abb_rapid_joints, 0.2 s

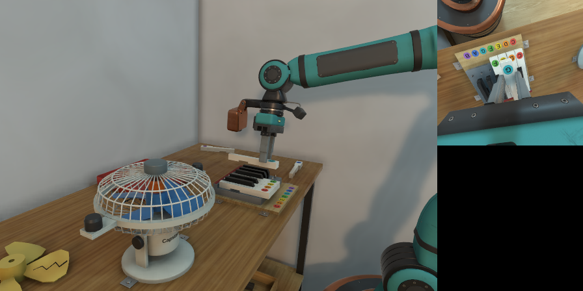R joints 5 -18 121 12 76 4, 469 10 122, 4 21 -98, 21 96 21, 23. Camera 344 803 373, 30 -91 -27, -95 -32 2
MoveAbsJ [5.2,-18.4,121.2,12.4,76.3,4.1], vmax, fine, tool0;
g_MoveTo 22.7;

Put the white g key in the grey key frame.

MoveAbsJ [10.6,-18.1,124.0,12.0,74.5,-3.3], vmax, fine, tool0;
g_MoveTo 0.0;
